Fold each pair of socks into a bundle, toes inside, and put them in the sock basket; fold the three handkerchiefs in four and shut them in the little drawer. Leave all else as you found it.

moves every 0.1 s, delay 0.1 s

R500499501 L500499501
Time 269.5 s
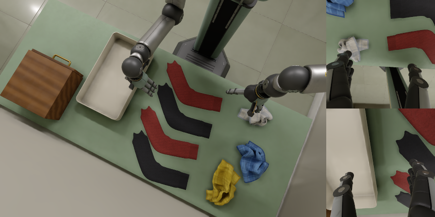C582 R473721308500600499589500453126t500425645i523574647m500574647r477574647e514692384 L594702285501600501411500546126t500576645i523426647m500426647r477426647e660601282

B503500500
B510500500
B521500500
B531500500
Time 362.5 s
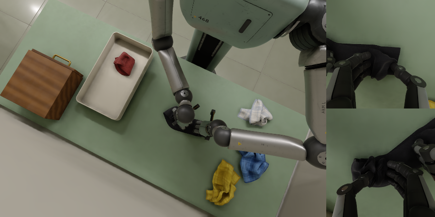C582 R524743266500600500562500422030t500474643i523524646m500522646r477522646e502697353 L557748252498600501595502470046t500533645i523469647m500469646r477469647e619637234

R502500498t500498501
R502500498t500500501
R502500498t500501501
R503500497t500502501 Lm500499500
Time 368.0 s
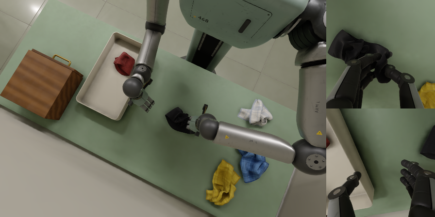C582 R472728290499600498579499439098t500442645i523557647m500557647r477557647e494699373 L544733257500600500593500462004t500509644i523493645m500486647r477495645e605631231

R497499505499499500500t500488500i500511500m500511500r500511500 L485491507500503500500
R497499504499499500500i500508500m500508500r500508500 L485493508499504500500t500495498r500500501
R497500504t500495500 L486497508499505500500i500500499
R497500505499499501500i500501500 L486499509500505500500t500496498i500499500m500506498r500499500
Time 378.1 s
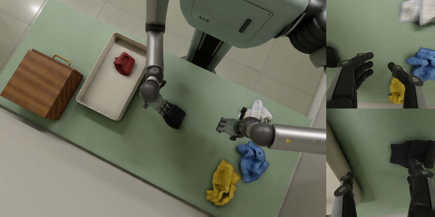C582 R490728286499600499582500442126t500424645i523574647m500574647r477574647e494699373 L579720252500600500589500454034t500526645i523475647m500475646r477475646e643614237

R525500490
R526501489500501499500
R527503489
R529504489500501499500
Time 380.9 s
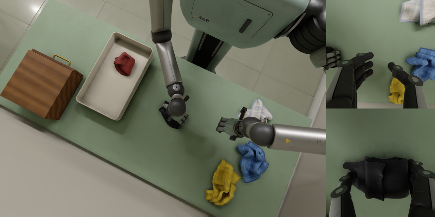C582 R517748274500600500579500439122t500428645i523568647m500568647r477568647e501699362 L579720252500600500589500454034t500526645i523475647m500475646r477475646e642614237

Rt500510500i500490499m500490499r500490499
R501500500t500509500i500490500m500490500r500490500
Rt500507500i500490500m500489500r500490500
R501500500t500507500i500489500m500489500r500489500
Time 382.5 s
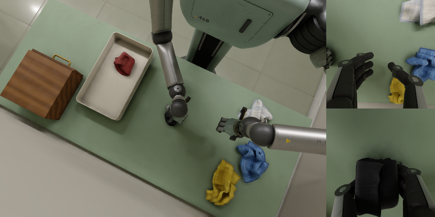C582 R518748272500600500579500439035t500468645i523520647m500520647r477520646e501699361 L579720252500600500589500454034t500526645i523475647m500475646r477475646e642614237

Ri500499500m500499500r500499500
Rt500507498i500494499m500495499r500495499
Rt500517493i500487496m500488496r500488496
Rt500526488i500482494m500483494r500483494
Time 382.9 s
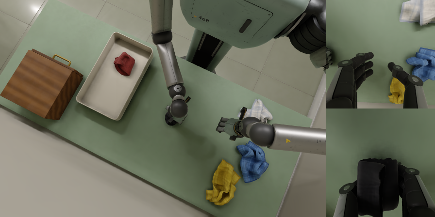C582 R518748272500600500579500439023t500477644i523516646m500517646r477517646e501699361 L579720252500600500589500454034t500526645i523475647m500475646r477475646e642614237

Rt500522490i500486495
Rt500515494i500491497m500489497r500491498
Rt500512496i500494499m500491498r500494499
Rt500510497i500495499m500493498r500495499
Rt500508498i500496499m500494498r500496499
Rt500506499i500497499m500495499r500497499
Rt500504500i500498500m500496500r500498500
Rt500502500i500499500m500497500r500499500
Rt500502500
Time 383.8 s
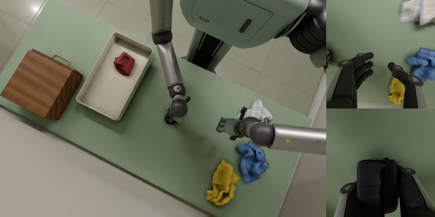C582 R518748272500600500579500439015t500479644i523511646m500512647r477511646e501699361 L579720252500600500589500454034t500526645i523475647m500475646r477475646e642614237

Rt500502500i500498500r500499500
Rt500501500m500498499
Ri500499500
hold
Rt500501500m500498500r500499500
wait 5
R499494501
R499488501
R498481501
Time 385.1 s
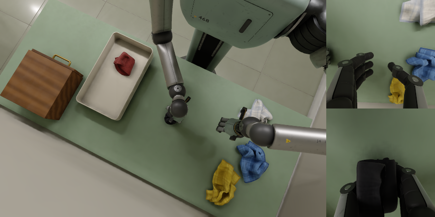C582 R518747272500600500579500439018t500477645i523511647m500512647r477512647e501699361 L579720252500600500589500454034t500526645i523475647m500475646r477475646e642614237

R497477502
R495476502e493500494
R493478502499500501500
R488479504498499501500
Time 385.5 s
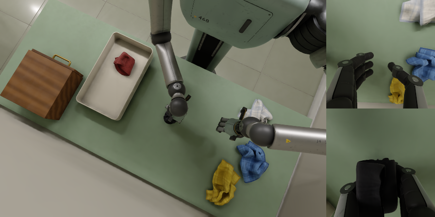C582 R517738273500600500579500439018t500477645i523511647m500512647r477512647e499699360 L579720252500600500589500454034t500526645i523475647m500475646r477475646e642615237

R484481506498499501500
R478483508498499501500
R475485509497499502500
R474488510497498502500
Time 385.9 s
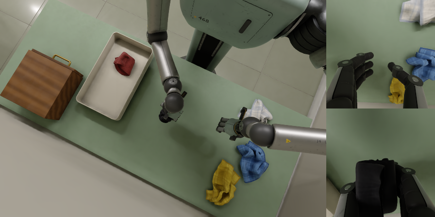C582 R510729274499600496580499440018t500477645i523511647m500512647r477512647e495699361 L579720252500600500589500454034t500526645i523475647m500475646r477475646e643615237

R473491510497498502500
R474494509498499501500
R475496509498499501500
R476497510498499501500
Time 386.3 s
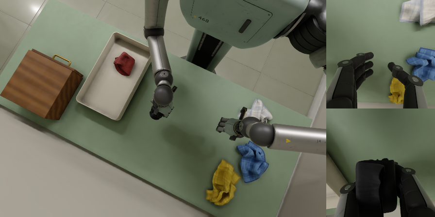C582 R498726278496600492581498442018t500477645i523511647m500512647r477512647e492699367 L579720252500600500589500453034t500526645i523475647m500475646r477475646e643615237

R476497510499499501500
R474497510499499501500
R474498511499499501500
R475498511498498501500
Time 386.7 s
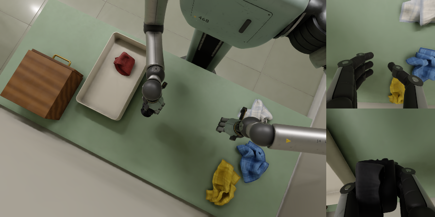C582 R487724282495599490582498443018t500477645i523511647m500512647r477512647e492699372 L579720252500600500589500454034t500526645i523475647m500475646r477475646e643615237

R474498511
R474499511499499502500
R474499511498499502500
R475499512
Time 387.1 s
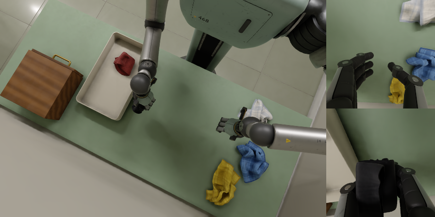C582 R476724287494599488584498445018t500477645i523511647m500512647r477512647e493699377 L579720252500600500589500454034t500526645i523475647m500475646r477475646e643615237

R476499512499499501500
R475500512500499501500e502500502
R475500511501498500500e501500499
R475500512
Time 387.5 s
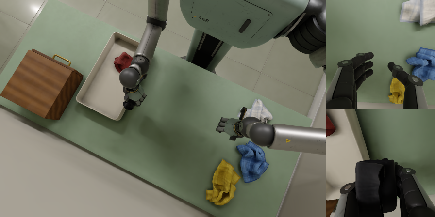C582 R465724292493599486585498447018t500477645i523511647m500512647r477512647e496699380 L579720252500600500589500454034t500526645i523475647m500475646r477475646e643615237

R474500512500499500500
R475500512
R476500512500499501500
R476501512501498501500
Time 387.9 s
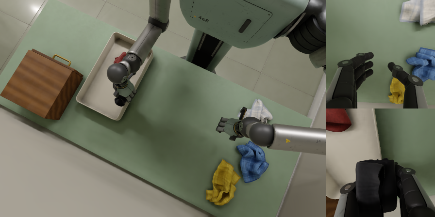C582 R454724297494599487586498448018t500477645i523511647m500512647r477512647e498699378 L579720252500600500589500453034t500526645i523475647m500475646r477475646e643615237

R475501512
R476501512501499500500
R476502513502499499500
R476506513503498499500
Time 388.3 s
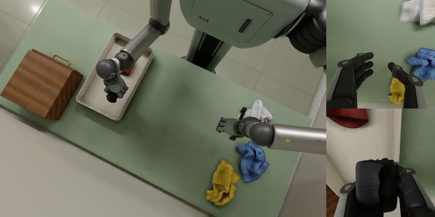C582 R443725302494599488587499450018t500477645i523511647m500512647r477512647e498699375 L579720252500600500589500454034t500526645i523475647m500475646r477475646e643615237

R475510513504498498500
R477513512505498498500
R480515510505499498500
R487517507504499499500
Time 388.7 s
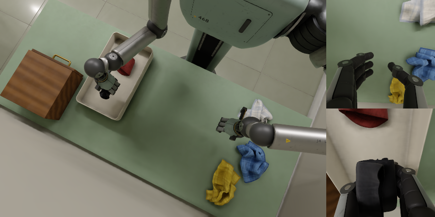C582 R433729307498600493588499453018t500477645i523511647m500512647r477512647e495699371 L579720252500600500589500454034t500526645i523475647m500475646r477475646e643615237

R493519505503499499500
R498522503
R499522502501500500500
R500519501502500500500
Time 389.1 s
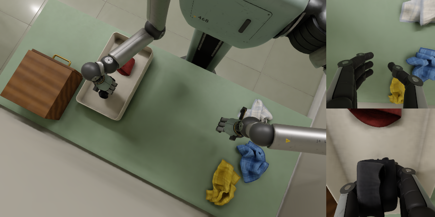C582 R429738309500600498589499454018t500477645i523511647m500512647r477512647e494699370 L579720252500600500589500454034t500526645i523475647m500475646r477475646e643615237

R500514501
R499508501
R500502501
hold
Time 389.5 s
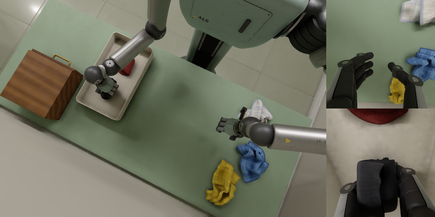C582 R428745309500600500589500454018t500477645i523511647m500512647r477512647e494699370 L579720252500600500589500454034t500526645i523475647m500475646r477475646e643615237

hold
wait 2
Rt500498501i500504501m500503501r500504501
Rt500480503i500524504m500524504r500524504
Rt500464501i500543502m500544501r500545502
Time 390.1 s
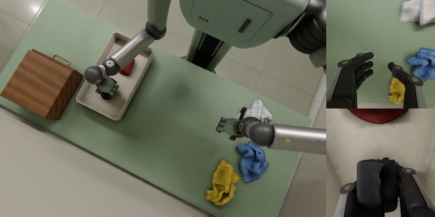C582 R428745309500600500589500454022t500475646i523514648m500515648r477514648e494699370 L579720252500600500589500454034t500526645i523475647m500475646r477475646e643615237

Rt500459498i500547498m500548497r500549498
Rt500470497i500534496m500534496
Rt500482497i500519496
Rm500507498
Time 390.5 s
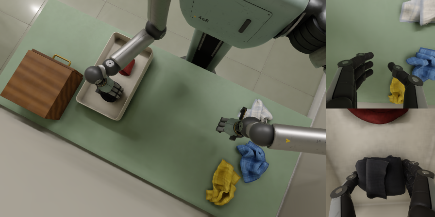C582 R428745309500600500589500454110t500437646i523562648m500564648r477564648e494699370 L579720252500600500589500454034t500526645i523475647m500475646r477475646e643615237

hold
hold
hold
hold
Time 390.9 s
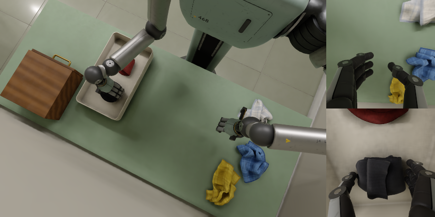C582 R428745309500600500589500454118t500432645i523567646m500567646r477567647e494699370 L579720252500600500589500454034t500526645i523475647m500475646r477475646e643615237

hold
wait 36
R500492501
R500484501499500500500
R500478501498500501500e495500501
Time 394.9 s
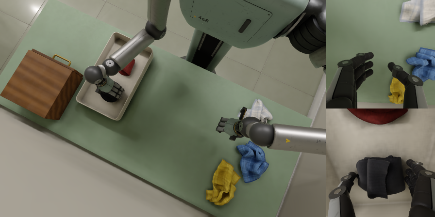C582 R429743309500600500589500454120t500431645i523567646m500568646r477567647e494699370 L579720252500600500589500454034t500526645i523475647m500475646r477475646e643615237

R500473502497500501500e496500503
R499470507494501503500
R497470514490502504500
R495473521488502505500
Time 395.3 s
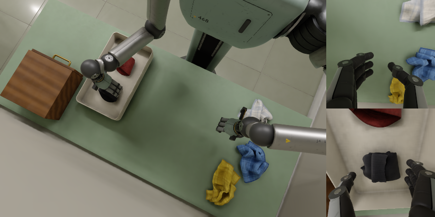C582 R428732310497600494588500453120t500431645i523567646m500568646r477567647e494699371 L579720252500600500589500454034t500526645i523475647m500475646r477475646e643615237

R492478527489502505500
R490484528491503504500
R489491527494503503500
R487494526495502502500
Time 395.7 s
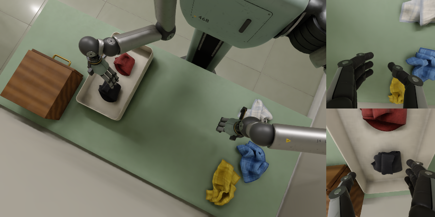C582 R425722321490597478587498450120t500431645i523567646m500568646r477567647e506699368 L579720252500600500589500454034t500526645i523475647m500475646r477475646e643615237

R486495526496502502500
R486496527496503502500
R485496528496503501500
R483496529496502501500
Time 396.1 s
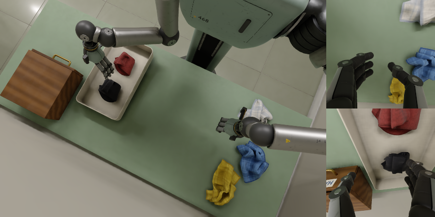C582 R419720332486595472585497448120t500431645i523567646m500568646r477567647e509698361 L579720252500600500589500454034t500526645i523475647m500475646r477475646e643615237

R481496530496502501500
R480497529496503501500e480499491
R479497530496503502500e477498491
R477497531497503502500e474494479
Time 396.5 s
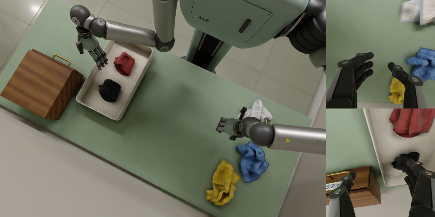C582 R411719344483592465583494445120t500431645i523567646m500568646r477567647e503698354 L579720252500600500589500454034t500526645i523475647m500475646r477475646e643615237

R477497532497502501500e468489467
R477499530496502501500e464486468
R478500528497503501500e464487478
R482499524498502501500e470490489
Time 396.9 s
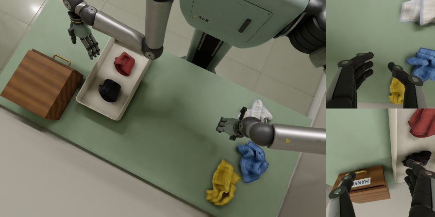C582 R401718358480590460582492443120t500431645i523567646m500568646r477567647e489693342 L579720252500600500589500454034t500526645i523475647m500475646r477475646e643615237

R488499518498501501500e478493495
R494499510e490496499
Re498499500
hold
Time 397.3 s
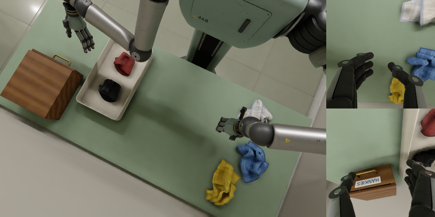C582 R395718365479588458581491441120t500431645i523567646m500568646r477567647e478690338 L579720252500600500589500454034t500526645i523475647m500475646r477475646e643615237

hold
hold
hold
R499500502499502499500t500504500i500496500m500496500r500497500
